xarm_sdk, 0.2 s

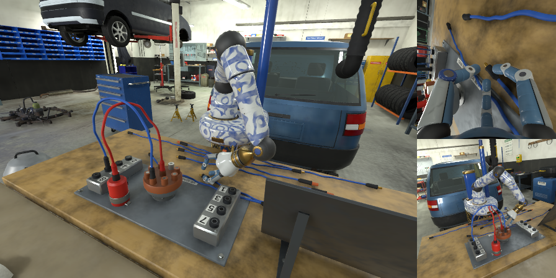R 411 73 32, -14 -76 -64, 13 63 -77, 27, tips 0 -21 146, 18 11 146, -18 11 146. Base. Camera 965 318 432, -84 -37 -39, -42 91 3
arm.set_servo_cartesian([410.8, 73.2, 32.5, -129.7, 0.8, 169.1])
arm.set_gripper_position(159)
arm.move_thumb(0.0, -21.5, 146.4)
arm.move_index(18.4, 10.6, 146.2)
arm.move_middle(-18.3, 10.8, 146.2)
base.move(0.0, 0.0, 0.0)

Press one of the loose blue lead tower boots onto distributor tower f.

arm.set_servo_cartesian([408.9, 72.9, 28.2, -129.8, 0.9, 169.2])
arm.set_gripper_position(161)
arm.move_thumb(0.0, -21.3, 145.8)
arm.move_index(18.5, 10.6, 146.1)
arm.move_middle(-18.1, 10.8, 145.8)
base.move(0.1, 0.0, 0.0)
